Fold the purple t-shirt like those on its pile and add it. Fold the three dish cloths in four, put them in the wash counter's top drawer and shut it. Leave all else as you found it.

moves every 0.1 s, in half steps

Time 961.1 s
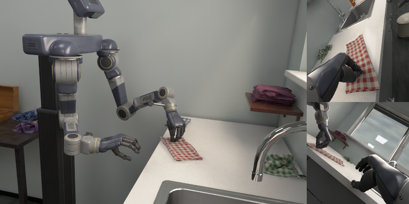C515 R485619501577564508563423506037t515521624i521573625m504573625r487573622l472576609e402607562 L529628563501600500453500588000t513452622i521453625m505448626r487453621l472451609e465613627

L471506481500474500500
L470506479500474500500
L472506478501474502500
L473506477501474502500
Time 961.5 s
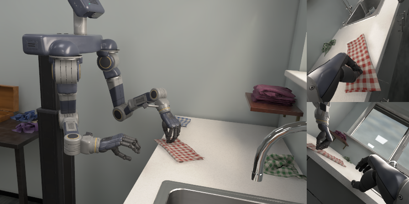C515 R485619501577564508563423506037t515521624i521573625m504573625r487573622l472576609e402607562 L524628558501600500437500577000t513452622i521453625m505448626r487453621l472451609e460615626

L475506477499472503500
L474506475499472503500
L476506474501474502500
L478506473500474500500
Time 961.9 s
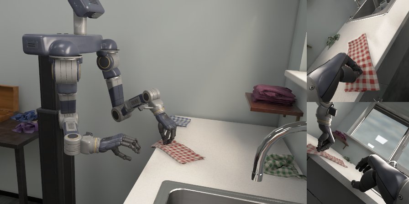C515 R485619501577564508563423506037t515521624i521573625m504573625r487573622l472576609e402607562 L519628553500600500422500563000t513452622i521453625m505448626r487453621l472451609e458615624

L480506472500474500500
L480506472501474502500
L481506471501474502500
L484506472500474500500
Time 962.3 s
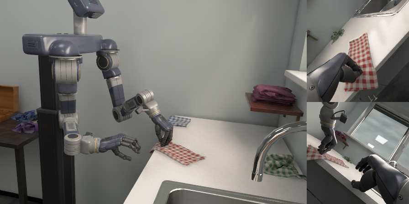C515 R485619500577564508563423506037t515521624i521573625m504573625r487573622l472576609e402607562 L516628547501600500412500547000t513452622i521453625m505448626r487453621l472451609e460615620

L485506474500476500500
L487506478501480502500
L489506481501484502500
L490506485498488501500
